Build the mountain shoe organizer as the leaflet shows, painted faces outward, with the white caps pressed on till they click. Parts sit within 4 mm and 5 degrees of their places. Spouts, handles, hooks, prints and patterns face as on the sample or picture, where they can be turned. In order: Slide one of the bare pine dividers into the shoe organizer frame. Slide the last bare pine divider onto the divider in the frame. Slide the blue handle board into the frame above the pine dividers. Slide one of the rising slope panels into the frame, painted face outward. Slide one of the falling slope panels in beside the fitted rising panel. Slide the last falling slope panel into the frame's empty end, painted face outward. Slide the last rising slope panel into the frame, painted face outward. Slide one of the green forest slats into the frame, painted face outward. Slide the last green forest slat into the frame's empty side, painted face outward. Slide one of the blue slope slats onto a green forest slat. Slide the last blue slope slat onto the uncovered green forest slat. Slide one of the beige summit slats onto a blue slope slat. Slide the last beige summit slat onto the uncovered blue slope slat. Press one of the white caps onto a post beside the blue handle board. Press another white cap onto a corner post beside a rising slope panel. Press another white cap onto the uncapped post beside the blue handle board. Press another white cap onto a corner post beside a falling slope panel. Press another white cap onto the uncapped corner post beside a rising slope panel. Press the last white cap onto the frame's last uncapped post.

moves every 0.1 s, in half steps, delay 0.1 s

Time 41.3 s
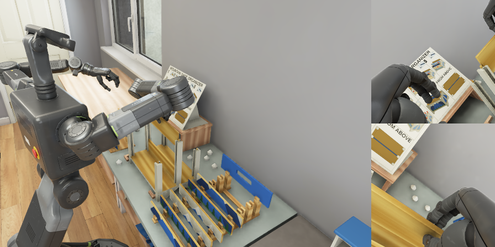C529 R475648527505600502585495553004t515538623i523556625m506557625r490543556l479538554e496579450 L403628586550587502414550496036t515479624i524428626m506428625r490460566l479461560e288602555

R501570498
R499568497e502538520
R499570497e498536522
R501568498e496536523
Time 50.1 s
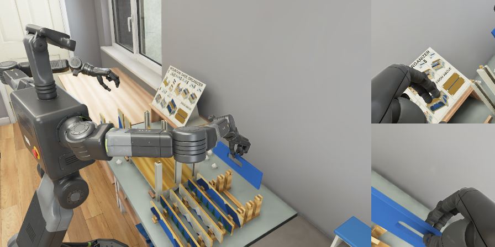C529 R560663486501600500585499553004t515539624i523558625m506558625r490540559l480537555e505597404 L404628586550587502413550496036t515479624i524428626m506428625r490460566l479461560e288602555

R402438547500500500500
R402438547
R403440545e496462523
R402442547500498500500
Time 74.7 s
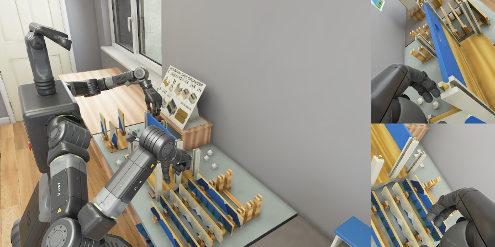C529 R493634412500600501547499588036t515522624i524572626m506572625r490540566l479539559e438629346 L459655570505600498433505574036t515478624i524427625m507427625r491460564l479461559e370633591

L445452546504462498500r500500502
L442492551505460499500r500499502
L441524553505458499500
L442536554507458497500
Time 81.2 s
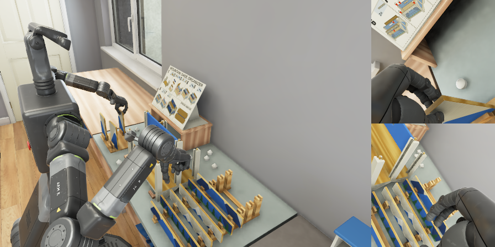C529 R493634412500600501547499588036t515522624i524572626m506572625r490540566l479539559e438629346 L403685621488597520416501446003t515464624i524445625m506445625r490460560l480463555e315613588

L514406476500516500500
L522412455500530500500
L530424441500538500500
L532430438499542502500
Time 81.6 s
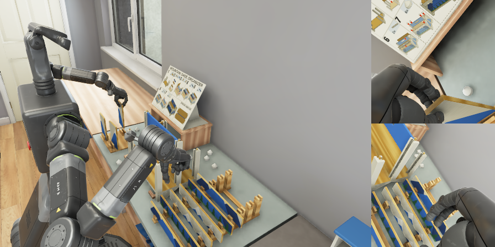C529 R493634412500600501547499588036t515522624i524572626m506572625r490540566l479539559e438629346 L405669617489597522411501454003t515464624i524445625m506445625r490460560l480463555e312607587

L535436437499542502500
L535436437500542500500
L535436437498542499500
L533436436498542499500
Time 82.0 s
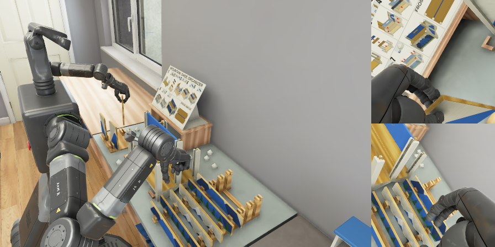C529 R493634412500600501547499588036t515522624i524572626m506572625r490540566l479539559e438629346 L411656605495597524402500480003t515464624i524445625m506445625r490460560l480463555e312606587

L533438436500542500500
L533438436500542500500e537526520
L534438439499542502500
L534436439497542501500
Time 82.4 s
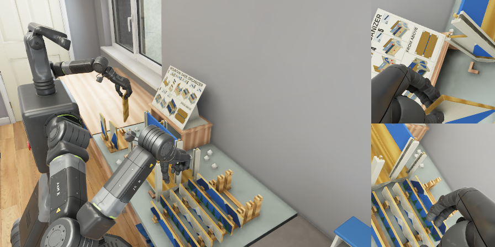C529 R493634412500600501547499588036t515522624i524572626m506572625r490540566l479539559e438629346 L418644592502597525400500509003t515464624i524445625m506445625r490460560l480463555e317611589

L534438439497542501500
L534436439500542500500
L534436439500542500500
L534436439500542500500
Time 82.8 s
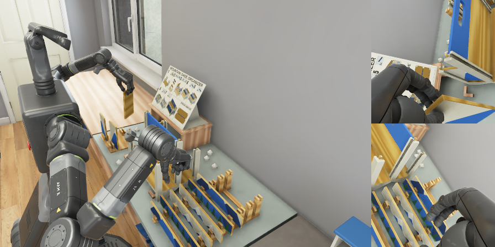C529 R493634412500600501547499588036t515522624i524572626m506572625r490540566l479539559e438629346 L424632580509597522407500536003t515464624i524445625m506445625r490460560l480463555e330617594

L534438439500542500500
L532436438500542500500
L532436438498542499500
L532438438498542499500
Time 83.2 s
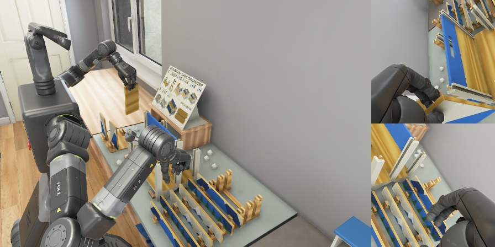C529 R493634412500600501547499588036t515522624i524572626m506572625r490540566l479539559e438629346 L431620567515597519421500561003t515463624i524445625m506445625r490460560l480463555e349618597

L531450444500538500500
L528464449500534500500
L520484463499526502500
L512498477497518501500
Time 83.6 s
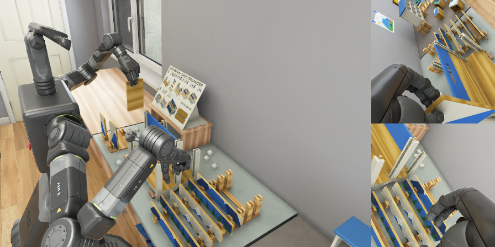C529 R493634412500600501547499588036t515522624i524572626m506572625r490540566l479539559e438629346 L437610556520597515439500580003t515463624i524445625m506445625r490460560l480463555e367615596

L505504491
hold
L499500502501500498500
hold
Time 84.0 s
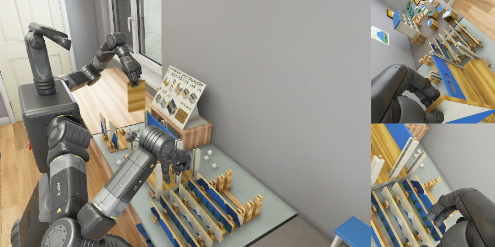C529 R493634412500600501547499588036t515522624i524572626m506572625r490540566l479539559e438629346 L439610552520597512446501584003t515463624i524445625m506445625r490460560l480463555e370615595

hold
L499508502499500497500
L497518501
L497526501499500495500
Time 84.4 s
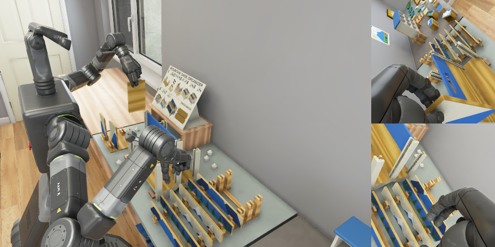C529 R493634412500600501547499588036t515522624i524572626m506572625r490540566l479539559e438629346 L439610552521597513446501584003t515463624i524445625m506445625r490460560l480463555e370616595

L497526501e477514503
L499528502e477512503
L499530502
L501548503
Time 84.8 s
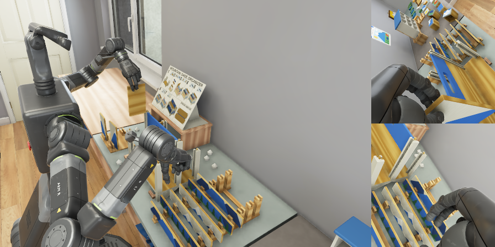C529 R493634412500600501547499588036t515522624i524572626m506572625r490540566l479539559e438629346 L439615552524596512446503584003t515463624i524445625m506445625r490460560l480463555e366619596

L502566504
R499498502 L502578504
L500578504
L499562502
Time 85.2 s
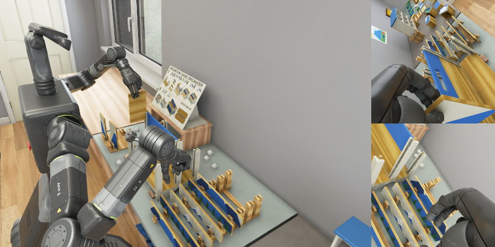C529 R493634412500600501547499588036t515522624i524572626m506572625r490540566l479539559e438629346 L439627552523596512446503584003t515463624i524445625m506445625r490460560l480463555e361624595

L499546502
L499538502
L499544502
L499560502
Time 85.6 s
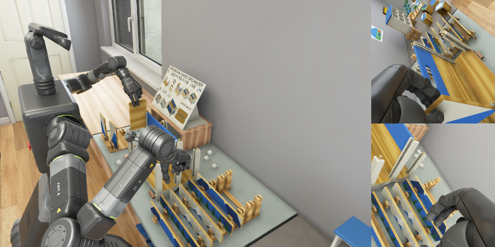C529 R493634412500600501547499588036t515522624i524572626m506572625r490540566l479539559e438629346 L439638552524596512446503584003t515463624i524445625m506445625r490460560l480463555e356629594

L499578502
L499590502
L499596502
L499596502
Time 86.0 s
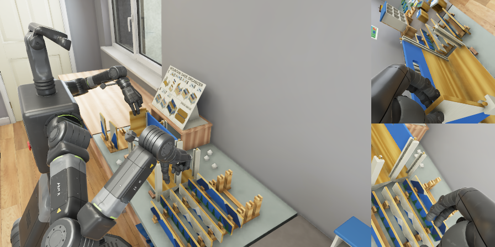C529 R493634412500600501547499588036t515522624i524572626m506572625r490540566l479539559e438629346 L439652552524596512446503584003t515463624i524445625m506445625r490460560l480463555e351635593

L499596502
L500584500
L501566503
L502544501
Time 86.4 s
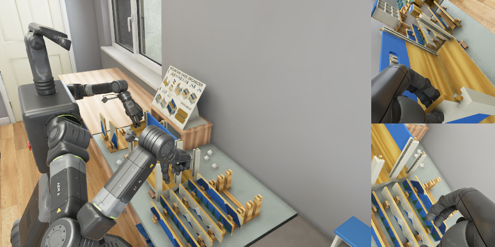C529 R493634412500600501547499588036t515522624i524572626m506572625r490540566l479539559e438629346 L439670552523596512446503584003t515463624i524445625m506445625r490460560l480463555e346641590

L502528501
L500512500
hold
hold
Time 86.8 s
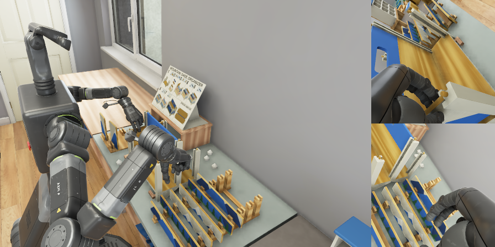C529 R493634412500600501547499588036t515522624i524572626m506572625r490540566l479539559e438629346 L439677552524596512446503584003t515464624i524445625m506445625r490460560l480463555e345643589

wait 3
L499498502
hold
hold
L501498503
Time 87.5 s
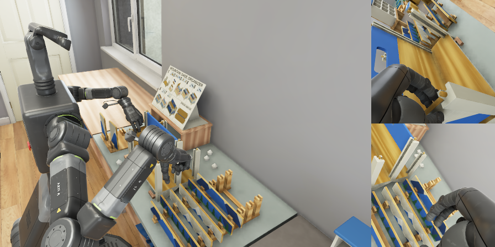C529 R493634412500600501547499588036t515522624i524572626m506572625r490540566l479539559e438629346 L439677552524596512446503584003t515464624i524445625m506445625r490460560l480463555e344643589

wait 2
L499500502t501490496i499505498m500505497l499500500
Lt500499500i500501500m500501500l500500501
Lt500501500i500499500m500499500l501500500
Lt500501500i500498500m500498500l501500500
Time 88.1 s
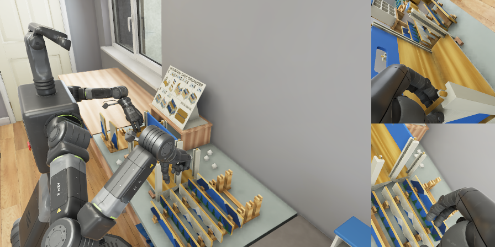C529 R493634412500600501547499588036t515522624i524572626m506572625r490540566l479539559e438629346 L439677552524596512446503584005t515465624i524445625m507444625r490460559l479463555e344643589

Lt500501500i500498500m500498500
Lt500502500i500497500m500497500
L501486503t500508500i500491500m500491500r500500502l500500501
L501470503t500513500i500486500m500486500r500500504l500499503
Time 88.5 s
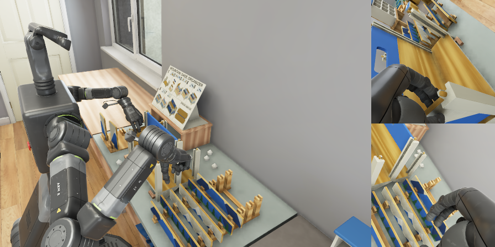C529 R493634412500600501547499588036t515522624i524572626m506572625r490540566l479539559e438629346 L439677552524596512446503584009t515466624i524442625m507442625r490460559l480463555e344643589

L497442505500504500500t500510500
L488426512499508502500r500499503l500499502
L471440529498520503500r500500502
L453468544499532506500r500500502l500499501
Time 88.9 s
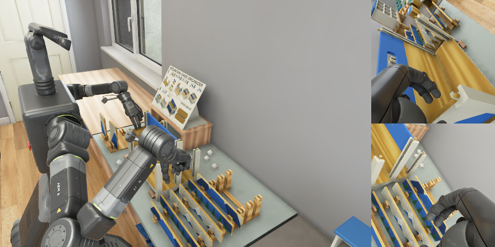C529 R493634412500600501547499588036t515522624i524572626m506572625r490540566l479539559e438629346 L438667553524596512448503585034t515478624i524429625m507428625r490460563l479462558e345639591

L442494554498540508500
L441504556498542508500
L443514557498542508500
L443516557499542506500r500500501
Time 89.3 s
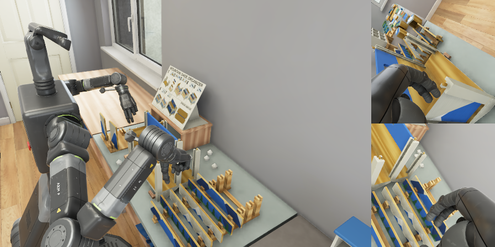C529 R493634412500600501547499588036t515522624i524572626m506572625r490540566l479539559e438629346 L428664562522597505470502595035t515479624i524428625m507428625r491460565l479461559e340634592

L444518555500542507500
L442516554500542507500
L442516554501542510500
L442516554502542508500
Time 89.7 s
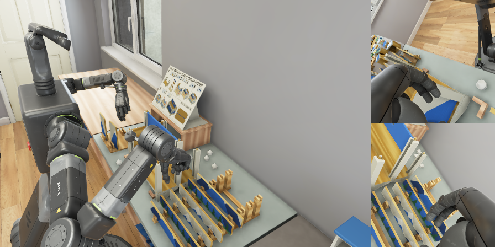C529 R493634412500600501547499588036t515522624i524572626m506572625r490540566l479539559e438629346 L417667572518598499497502600035t515479624i524428625m507428625r491460566l479461559e337632592

L444518555502542508500e498486503
L445518553502542508500e498488503
L445516553505542508500e498486503
L443516552505542508500e495482504
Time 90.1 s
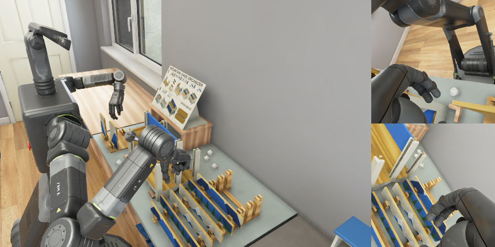C529 R493634412500600501547499588036t515522624i524572626m506572625r490540566l479539559e438629346 L405670582513599495525502597035t515479624i524428625m507428625r491460566l479461559e336630592

L442514554505542508500e494472506
L443516552505542508500e490466506
L443516552506542506500e492470505
L443516552506542506500e486466503
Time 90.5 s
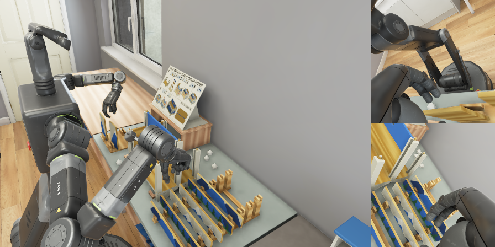C529 R493634412500600501547499588036t515522624i524572626m506572625r490540566l479539559e438629346 L394674592507600495551501586035t515479624i524428625m507428625r491460566l479461559e335626593

L444516551504540505500e486462503
L443516552506540506500e485460502
L448514548507538504500e484472500
L454514542505536503500e485484498
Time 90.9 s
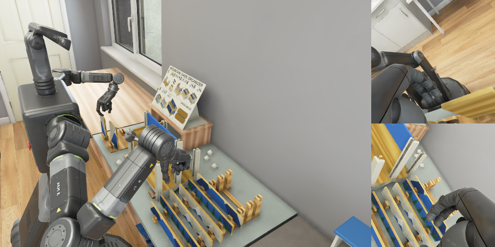C529 R493634412500600501547499588036t515522624i524572626m506572625r490540566l479539559e438629346 L383677602503600497572500569035t515479624i524428625m507428625r491460566l479461559e332619594

L465510531503526502500
L479506520502516504500
L491502511503508502500
hold
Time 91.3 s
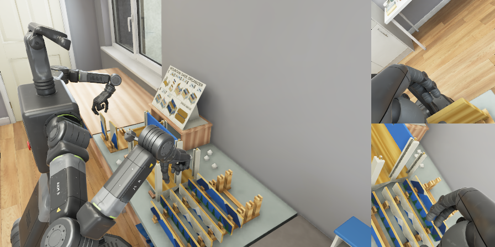C529 R493634412500600501547499588036t515522624i524572626m506572625r490540566l479539559e438629346 L375679609501600500584500555035t515479624i524428625m507428625r491460566l479461559e329616594

hold
hold
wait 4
L500508500t500496500i499505500m500505500
L500518500
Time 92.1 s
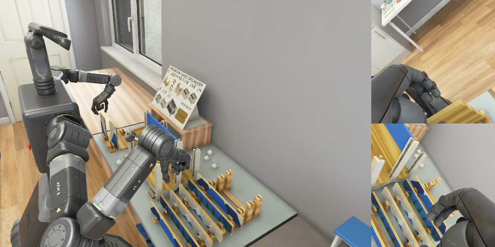C529 R493634412500600501547499588036t515522624i524572626m506572625r490540566l479539559e438629346 L375679609500600501585500553035t515479624i524428625m507428625r491460566l479461559e329616594

L500528500m500505500
L501532503497500501500t500497500i500505500m500505500
L501534503t500497500m500505500
L502530501i500504500m500505500
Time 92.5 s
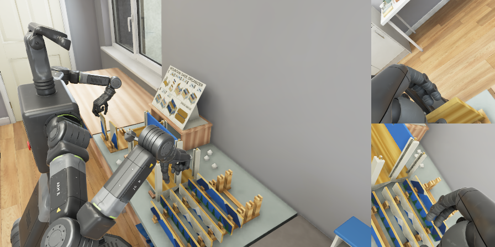C529 R493634412500600501547499588036t515522624i524572626m506572625r490540566l479539559e438629346 L375684609500600500585500553026t515474624i523434625m507434625r491460566l479461559e330618594

L500522500t500497500i500505500m500506500
L502516501t500497500i500505500m500506500
Lt500497500i500505500m500505500
Lt500496500i500504500
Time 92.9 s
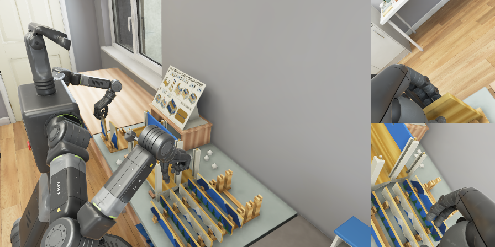C529 R493634412500600501547499588036t515522624i524572626m506572625r490540566l479539559e438629346 L375689609500600499585500553015t515471624i523440625m507441626r491460566l479461559e331619594

Lt500496500
Lt500496500
Lt500496500
Lt499496500
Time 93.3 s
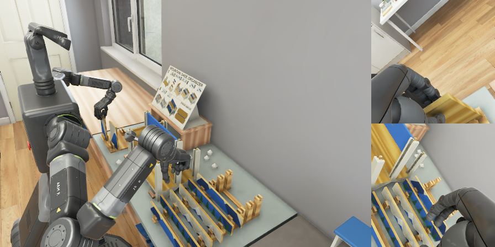C529 R493634412500600501547499588036t515522624i524572626m506572625r490540566l479539559e438629346 L375689609500600499585500553008t516467624i523444625m507444626r491460566l479461559e331619594

Lt500494498i499504499m499505498
L500500500t502481493i498511496m499511495r499500497l500500498
Lt503472487i497515493m499516491
Lt503476489i498512494m499512493r500500497l501500497
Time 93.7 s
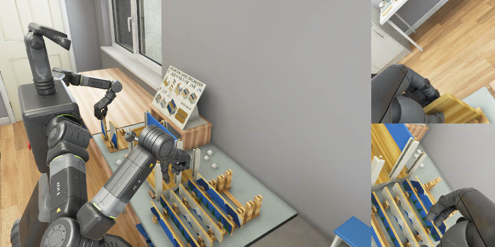C529 R493634412500600501547499588036t515522624i524572626m506572625r490540566l479539559e438629346 L375689609500600499585500553004t515465624i523445625m506445625r490460566l479461559e331619594

Lt502478491i498511496m497512494r500500497
Ll503503501
hold
Ll502503502
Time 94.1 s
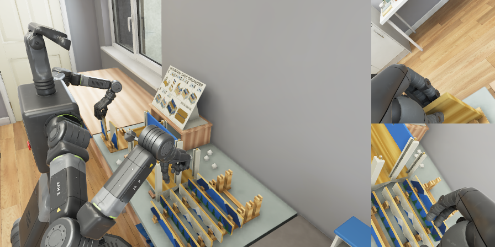C529 R493634412500600501547499588036t515522624i524572626m506572625r490540566l479539559e438629346 L374689609500600499585500553003t515464624i523446625m505446625r490460562l480462557e331619594

hold
Li498511495
hold
hold
hold
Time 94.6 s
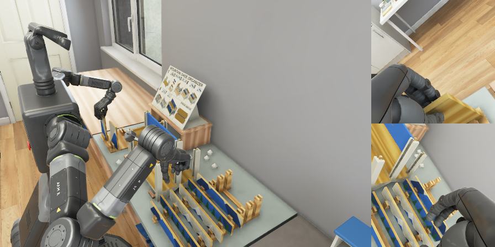C529 R493634412500600501547499588036t515522624i524572626m506572625r490540566l479539559e438629346 L375689609500600499585500553003t515464624i524446625m505446625r490460562l481465558e331619594

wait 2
L502486501
L502470501
L502450501
L500440500
L501434498e492464502
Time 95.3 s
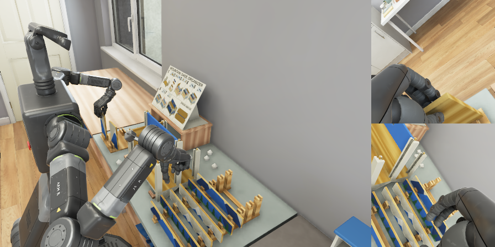C529 R493634412500600501547499588036t515522624i524572626m506572625r490540566l479539559e438629346 L375685609500600499585500553003t515464624i524446625m505446625r490460562l481465558e330618594

L507434497e495448504
Re500498500 L509436496500498500500e502442504
Re500496500 L510438494500498500500e503444502
L510436494500496500500e505444499
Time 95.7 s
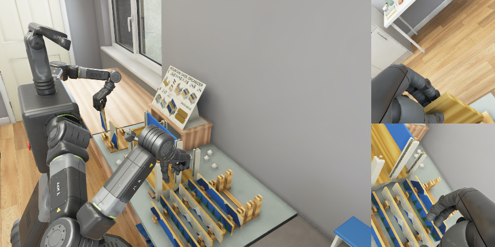C529 R493634412500600501547499588036t515522624i524572626m506572625r490540566l479539559e438629346 L375672609500600500584500553003t515464624i524446625m505446625r490460562l481465558e329610594

Re503504502 L511432493500496500500e507440500
L512426491500496500500e509434496
L513424489500496500500e513428494
L523414481500492500500e517424491
